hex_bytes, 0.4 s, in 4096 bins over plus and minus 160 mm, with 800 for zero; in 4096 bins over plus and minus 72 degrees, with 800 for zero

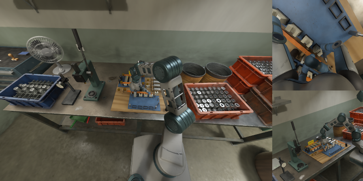R -5 667 514, -1 100 -2, -100 -1 8, 84, tips 0 -126 136, 26 0 156, 0 -24 99, -26 0 156. Base. Head 4 50. Camera 1543, 0 77 64, 100 0 0

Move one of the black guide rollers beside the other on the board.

7CC7E17667FE7FF8727AC80080080080080080080080080080780080D800800800800800
